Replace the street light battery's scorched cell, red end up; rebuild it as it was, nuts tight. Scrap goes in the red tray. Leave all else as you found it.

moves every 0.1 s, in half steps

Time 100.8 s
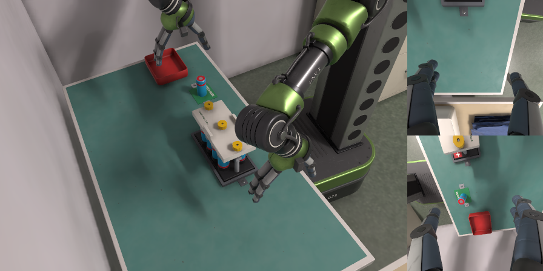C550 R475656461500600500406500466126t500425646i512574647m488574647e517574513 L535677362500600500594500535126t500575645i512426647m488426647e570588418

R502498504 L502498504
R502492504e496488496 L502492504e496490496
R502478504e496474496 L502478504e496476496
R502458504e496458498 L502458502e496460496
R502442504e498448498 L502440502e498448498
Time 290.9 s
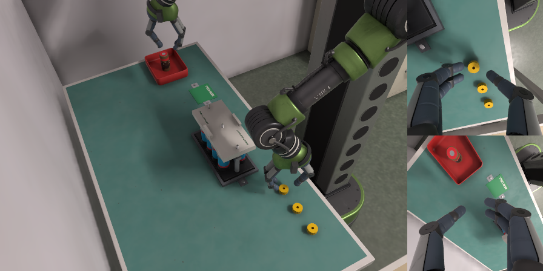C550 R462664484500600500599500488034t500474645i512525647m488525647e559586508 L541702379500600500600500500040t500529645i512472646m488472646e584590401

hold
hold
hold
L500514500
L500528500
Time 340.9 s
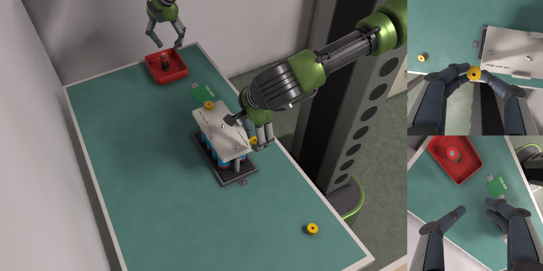C550 R462664484500600500599500488034t500474645i512525647m488525647e559586508 L519673394502600497446504584016t500517645i512483646m488484646e603587409

L406500609504386504500
L412500597502398506500
L423500585502414508500
L435502571502428508500
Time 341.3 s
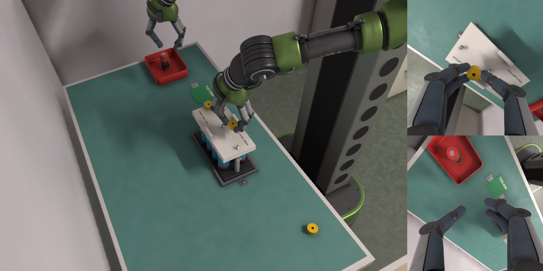C550 R462664484500600500599500488034t500474645i512525647m488525647e559586508 L506673408503600498410503544016t500517645i512483646m488484646e602588400

L449506555502448508500
L469514538502466504500
L484516522502482504500
L494516510
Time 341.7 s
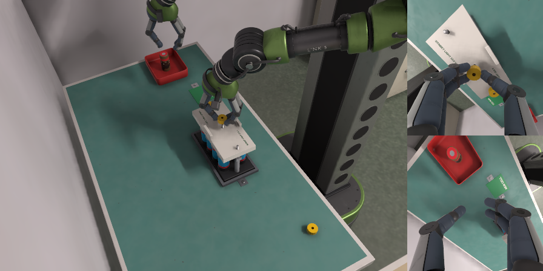C550 R462664484500600500599500488034t500474645i512525647m488525647e559586508 L500675414501600499404501527016t500517645i512483646m488484646e597589398

L500510504
hold
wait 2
L502500500
L502502500
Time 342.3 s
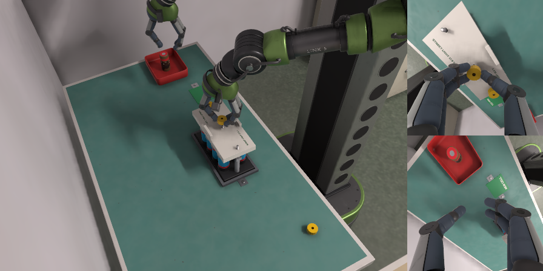C550 R462664484500600500599500488034t500474645i512525647m488525647e559586508 L500676414500600499404500526016t500517645i512483646m488484646e597589398

L502504500
L502506500
L500508500
L500510500
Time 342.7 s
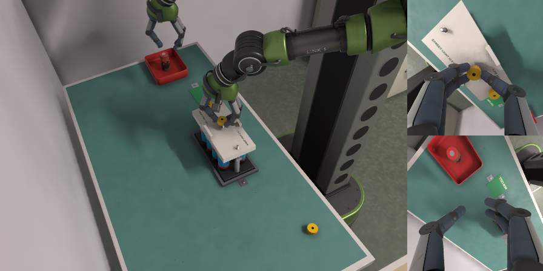C550 R462664484500600500599500488034t500474645i512525647m488525647e559586508 L500677414500600499404500526016t500517645i512483646m488484646e596589398

L500512500
L502512500
L502512500
L500496502
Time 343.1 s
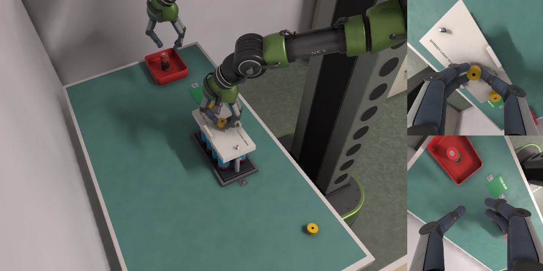C550 R462664484500600500599500488034t500474645i512525647m488525647e559586508 L501679414500600499404500526016t500517645i512483646m488484646e596589398

hold
hold
hold
hold
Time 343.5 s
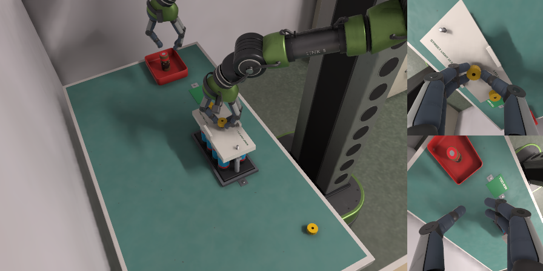C550 R462664484500600500599500488034t500474645i512525647m488525647e559586508 L501678414500600499404500526016t500517645i512483646m488484646e596589398

hold
L500494500
L500490500
hold
L502492500
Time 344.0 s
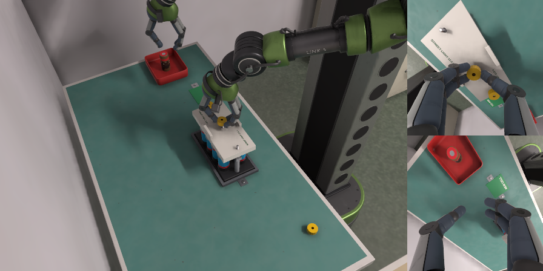C550 R462664484500600500599500488034t500474645i512525647m488525647e559586508 L500677414500600499404500526016t500517645i512483646m488484646e596589398

hold
L502496500
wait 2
L502500500
L504500500
L504504500
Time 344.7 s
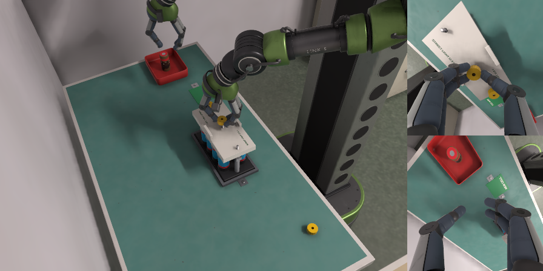C550 R462664484500600500599500488034t500474645i512525647m488525647e559586508 L500676414500600499404500526016t500517645i512483646m488484646e597589398

L504508500
L502512500
L502512500
L500512500
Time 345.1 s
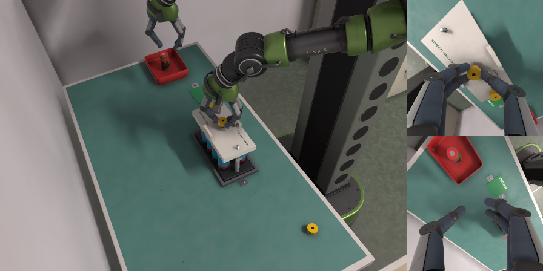C550 R462664484500600500599500488034t500474645i512525647m488525647e559586508 L501678414500600499404500526016t500517645i512483646m488484646e596589398

L500512500
L502512500
L502508500
hold
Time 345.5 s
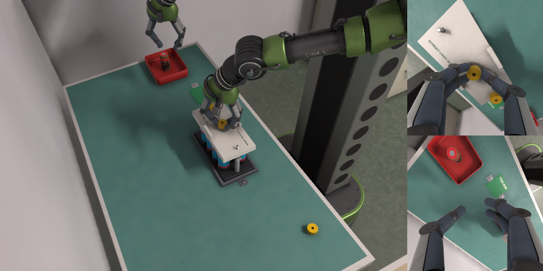C550 R462664484500600500599500488034t500474645i512525647m488525647e559586508 L501680414500600499404500526016t500517645i512483646m488484646e596589398

L502500500
hold
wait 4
L502500502500524500500
L500500502500548498500
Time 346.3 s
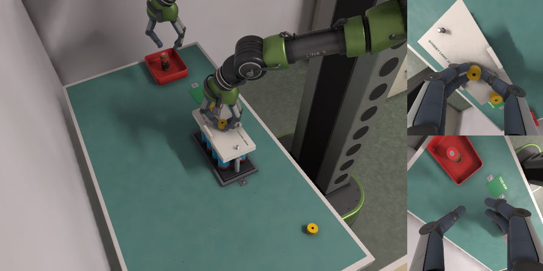C550 R462664484500600500599500488034t500474645i512525647m488525647e559586508 L501680414500600499404500528016t500517645i512483646m488484646e596589398

L500500502500578498500
L500500502502596500500t500491497i500509497m500508497
L500500504502614502500i500508497
L500500504504634502500
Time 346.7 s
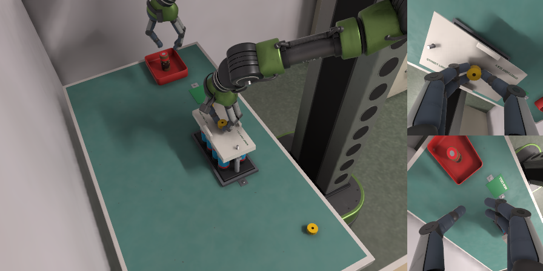C550 R462664484500600500599500488034t500474645i512525647m488525647e559586508 L501680414502600499426502567016t500517645i512483646m488484646e592589400

L500500504504650502500m500507497
L500500502504660500500
L500498502504664500500
L500498502502664498500
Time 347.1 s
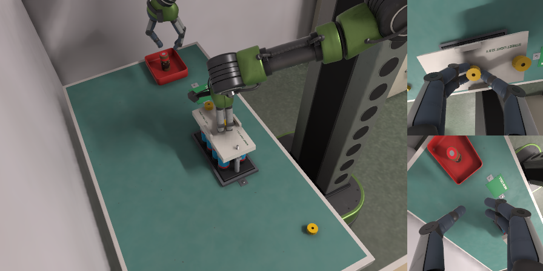C550 R462664484500600500599500488034t500474645i512525647m488525647e559586508 L501680414500600499497501600016t500516645i512482646m488483646e581590400

L500498502502664498500
L500498502502664498500
L500498500500664498500
L500498500500666498500
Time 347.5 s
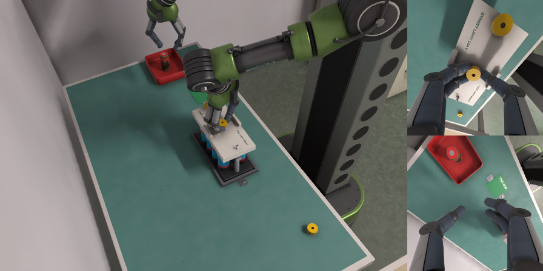C550 R462664483500600500599500488034t500474645i512525647m488525647e559586508 L502680414499600500574501567016t500516645i512483646m488483646e568589400

L500498500498666498500
L500498500498666498500
L498498500498664498500
L498498502498664498500
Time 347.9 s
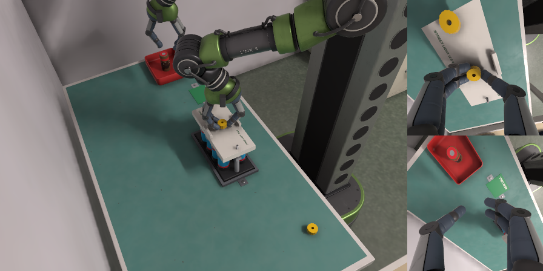C550 R462664484500600500599500488034t500474645i512525647m488525647e559586508 L502680414499600501600501497016t500517645i512483646m488484646e562588403

L498498502498666498500
L498498502498666500500
L498500502498666500500
L500498502498666502500
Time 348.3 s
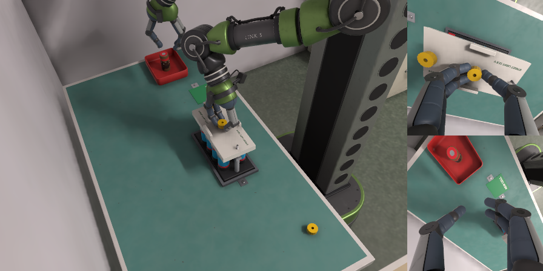C550 R462664484500600500599500488034t500474645i512525647m488525647e559586508 L501680414500600502553501415017t500518645i512484646m488485645e567589405

L500498502498666502500
L500498502498666502500i500505499m500505499
L498500502498666502500
L498500502498666504500
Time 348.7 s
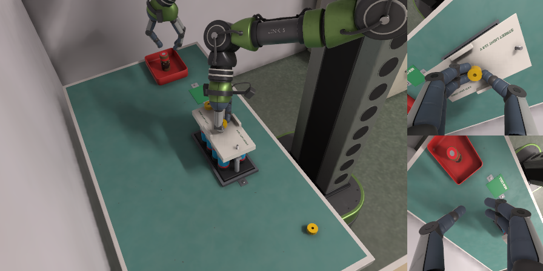C550 R462664484500600500599500488034t500474645i512525647m488525647e559586508 L501680414502600501470502405017t500518645i512484646m488485646e579590401

L500500502500660504500
L500500502500650504500
L500500502500638504500
L500500502502622504500
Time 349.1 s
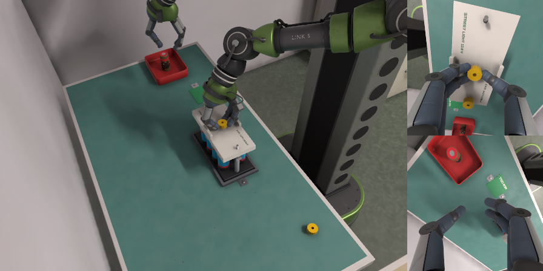C550 R462664484500600500599500488034t500474645i512525647m488525647e559586508 L501680414503600500414503449017t500518645i512484646m488485646e590590397

L500500502502606504500
L500498502502578506500
L498498502500548506500
hold
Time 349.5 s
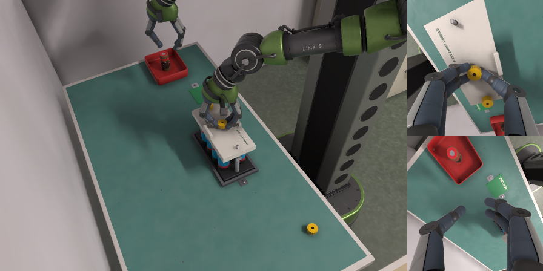C550 R462664484500600500599500488034t500474645i512525647m488525647e559586508 L501680414501600500400501503017t500518645i512483646m488485646e595589397

Lt500490496i500507497
L500500500
hold
hold
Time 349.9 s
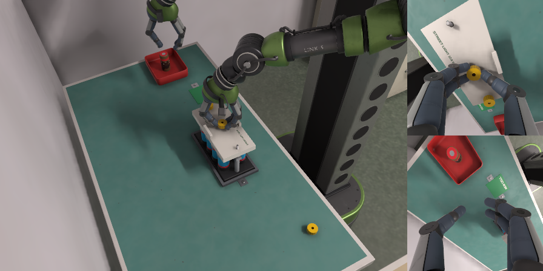C550 R462664484500600500599500488034t500474645i512525647m488525647e559586508 L500680414500600500400500507016t500517645i512483646m488484646e595589397

L502500500500476500500t500492498
L502500500500450500500t500497499i500503499m500503499
L502500500500420500500t500501500i500499500m500499500
L502500500500400502500t500501499i500498500m500498500
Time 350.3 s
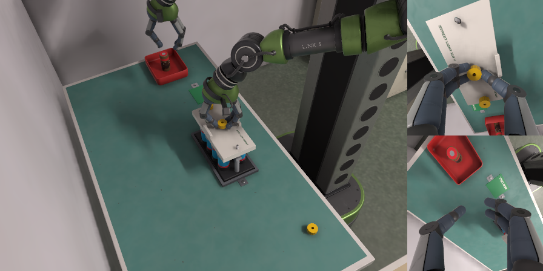C550 R462664484500600500599500488034t500474645i512525647m488525647e559586508 L501680414501600500401501487018t500519645i512483646m488484646e594589397

L500498498498382502500t500502499i500496500m500496500
L500498498498364502500t500502500i500496500
L500498498498350502500t500501500i500498500
L500496498498340502500i500499500
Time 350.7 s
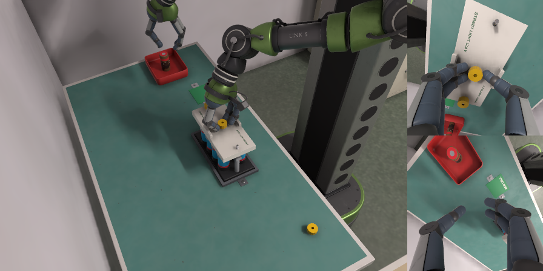C550 R462664484500600500599500488034t500474645i512525647m488525647e559586508 L501680414501600501430502428025t500522645i512479646m488480646e587590398

L500496498496336502500
L500496500496336500500
L502498500496336500500m500498500
L502498500498336498500t500501500i500499500
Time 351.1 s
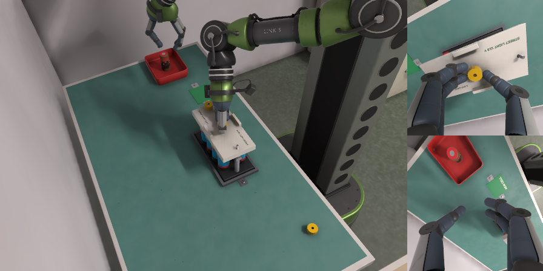C550 R462664484500600500599500488034t500474645i512525647m488525647e559586508 L501680414499600501499501400025t500522645i512479646m488480646e573590403

L504498500500336498500
L504496500500336498500
L504496502500336498500
L504498502500336498500
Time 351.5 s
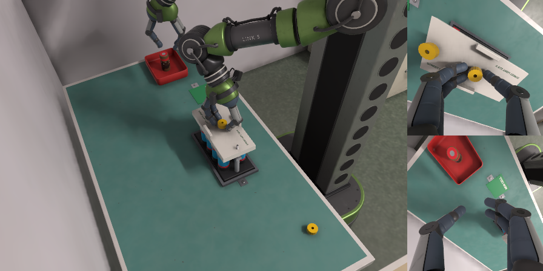C550 R462664484500600500599500488034t500474645i512525647m488525647e559586508 L501680414499600500583501444027t500523645i512478646m488478646e563588405

L502498502500336498500
L502498500500336498500
L502498500500336498500
L502498500500336498500
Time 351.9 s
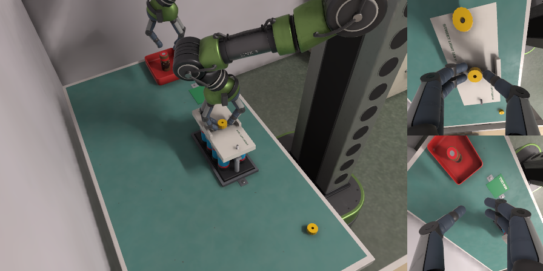C550 R462664484500600500599500488034t500474645i512525647m488525647e559586508 L501680414499600499596501527027t500523645i512478646m488478646e563588402

L504498502502336498500
L502498502502336500500
L504498502502336500500
L502498502500336500500
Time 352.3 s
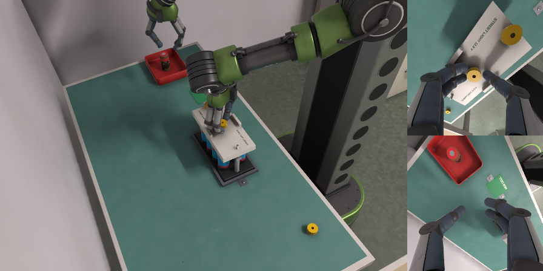C550 R462664484500600500599500488034t500474645i512525647m488525647e559586508 L501680414500600499541501591027t500523645i512478646m488478646e573590400

L502498502500336500500
L502498500500338502500
L500498500500344502500
L500498500500354504500
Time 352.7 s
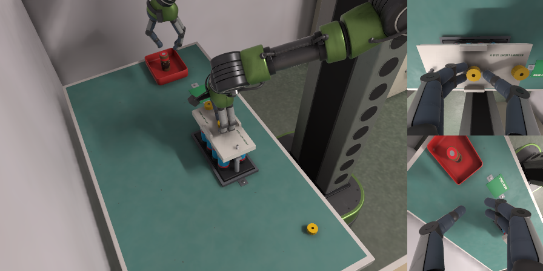C550 R462664484500600500599500488034t500474645i512525647m488525647e559586508 L501680414502600499457502590027t500523645i512478646m488478646e587590400

L500498500500366504500
L500498500500382504500
L500498502500398504500
L498498504500426504500
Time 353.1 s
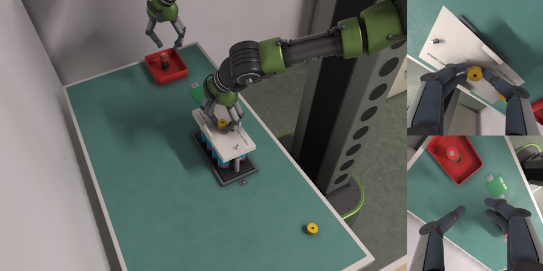C550 R462664484500600500599500488034t500474645i512525647m488525647e559586508 L501680414502600499413502549027t500523645i512478646m488478646e594589399

hold
hold
hold
hold
